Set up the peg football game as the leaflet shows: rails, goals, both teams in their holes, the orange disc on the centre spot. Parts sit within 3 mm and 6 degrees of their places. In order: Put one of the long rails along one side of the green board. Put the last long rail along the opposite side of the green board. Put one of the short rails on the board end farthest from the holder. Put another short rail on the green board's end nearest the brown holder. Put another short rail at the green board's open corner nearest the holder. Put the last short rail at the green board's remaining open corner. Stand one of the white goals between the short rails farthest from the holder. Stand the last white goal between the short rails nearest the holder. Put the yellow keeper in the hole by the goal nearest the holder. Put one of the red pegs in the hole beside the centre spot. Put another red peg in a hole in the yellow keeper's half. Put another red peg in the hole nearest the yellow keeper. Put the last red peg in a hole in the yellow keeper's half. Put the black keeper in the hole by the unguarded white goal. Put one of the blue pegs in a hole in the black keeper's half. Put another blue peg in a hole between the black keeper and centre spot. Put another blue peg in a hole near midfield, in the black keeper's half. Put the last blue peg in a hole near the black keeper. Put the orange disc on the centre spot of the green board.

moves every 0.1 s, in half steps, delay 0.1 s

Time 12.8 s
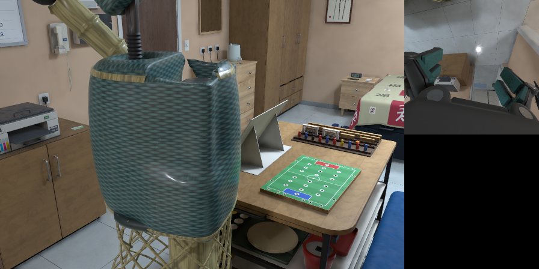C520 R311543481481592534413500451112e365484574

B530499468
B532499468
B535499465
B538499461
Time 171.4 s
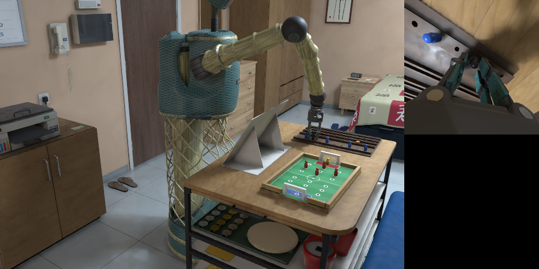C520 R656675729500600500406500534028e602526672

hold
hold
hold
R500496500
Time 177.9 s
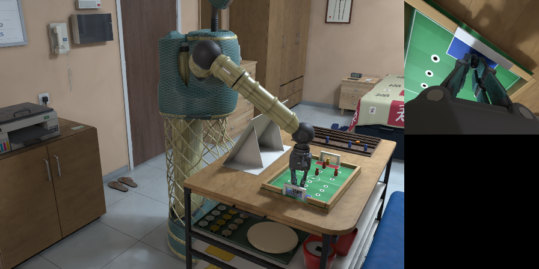C520 R594675575500600499407501538014e502545607

hold
hold
R502500501500502500514
hold
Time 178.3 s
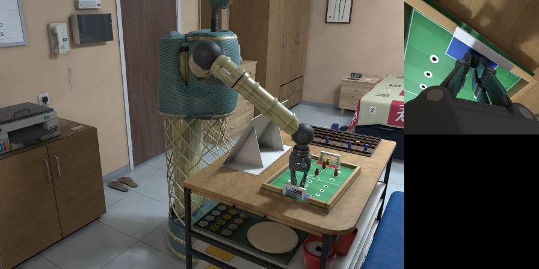C520 R594675575500600499408501538017e503545607

hold
R499498502
R499482502
R501458503
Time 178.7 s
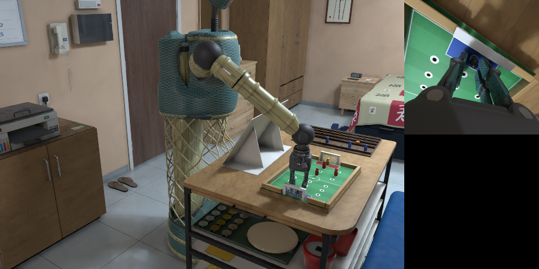C520 R594674575500600499408501538029e502545607

R512442515500496500500
R528440535499492502500
R546448558501488503500
R563460577500484500500
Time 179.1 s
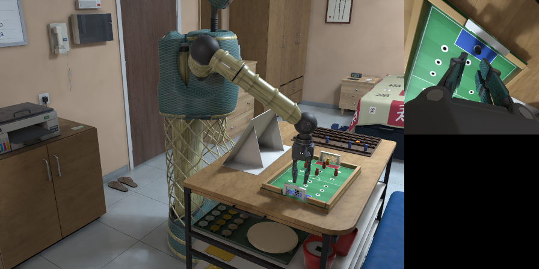C520 R600662581500600499406500533029e503539609

R565474588500480500500
R566480592500480500500
R563486594500480500500
R562490595502478501500
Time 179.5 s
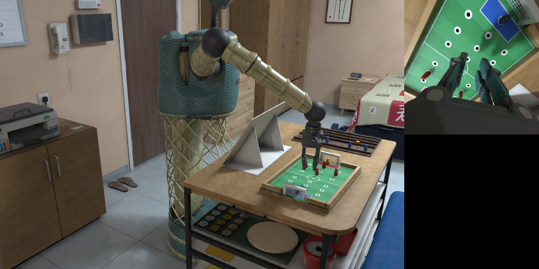C520 R614658601500600498402500519029e515532612

R558494596502478501500
R555496597500480500500
R553496599501480498500
R550496602501480498500
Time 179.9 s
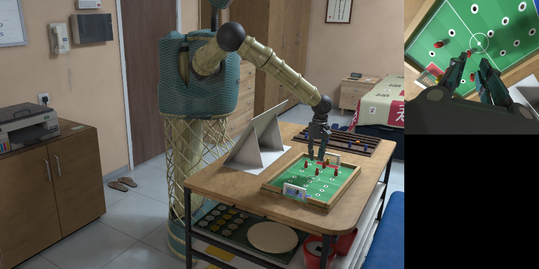C520 R626657621500600498400500503029e529528616

R546496605503478499500
R545498604502478501500
R540500605500478500500
R539498609501480498500
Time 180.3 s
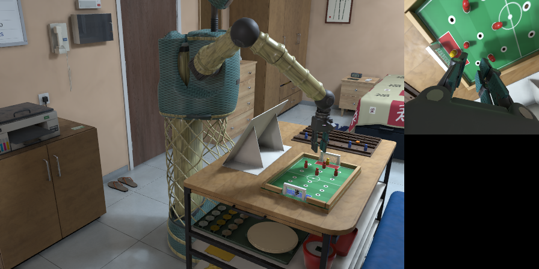C520 R636657644500600499401500487029e544524623

R532498608503480499500
R529498607502478501500
R526498608500478500500
R523500612501480498500
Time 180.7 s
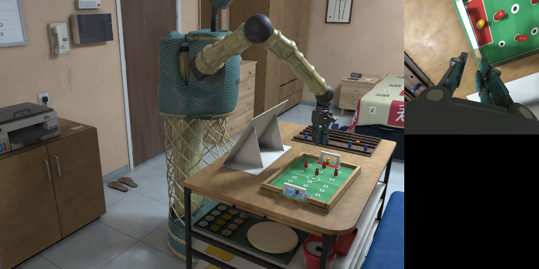C520 R643657668500600499404500471029e558522631

R520500613503480499500
R515500611502478501500
R513500610500478500500
R510502611500480500500
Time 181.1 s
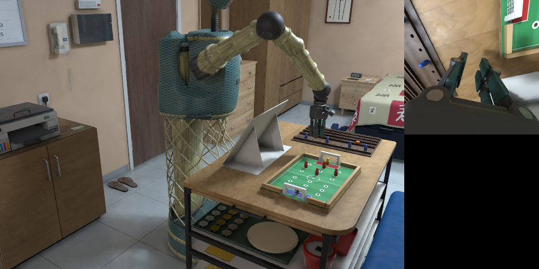C520 R646657692500600499410500457029e571519642

R508504613500480500500
R503506613503480499500
R500508604503482499500
R497508594502484501500
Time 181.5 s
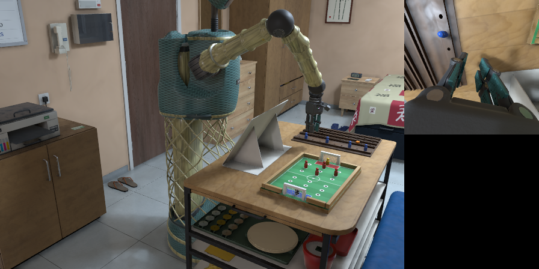C520 R647658716501600499417500444029e584519654

R497512582500486500500
R497516564500488500500
R497520546502492501500
R498520525503496499500
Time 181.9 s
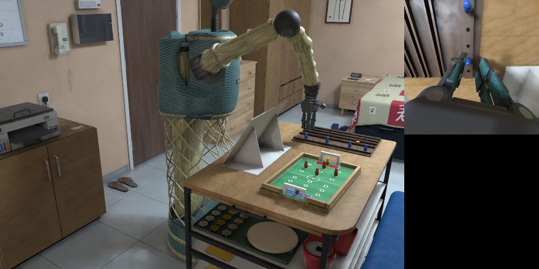C520 R647662731500600499422500437029e592520663

R499516510
hold
hold
hold
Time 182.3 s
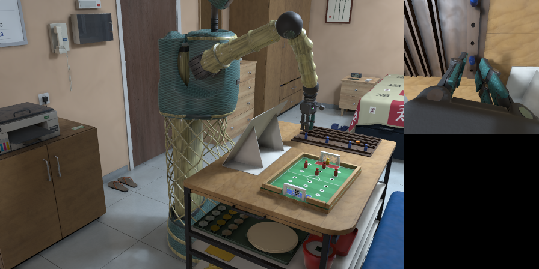C520 R647664732501600500423501436029e594521664

hold
R501516498
R501532498
R500540500
R500538500
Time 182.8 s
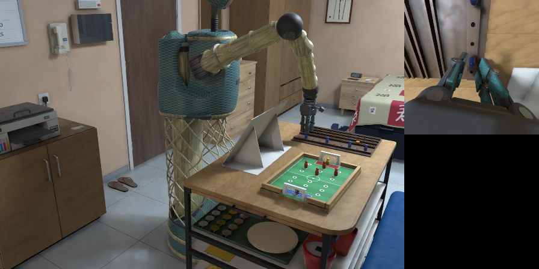C520 R647668732501600500423501436029e596524665

R500532500
R500524500
R500514500
R498508499
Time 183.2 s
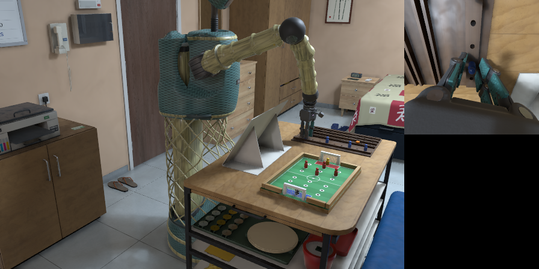C520 R647674732501600500423501436029e599528666

hold
hold
R500500500500500500472
hold
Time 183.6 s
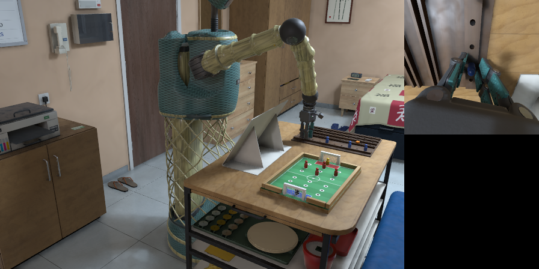C520 R647675731501600500423501436028e599528666

hold
hold
R499496502
R499482502
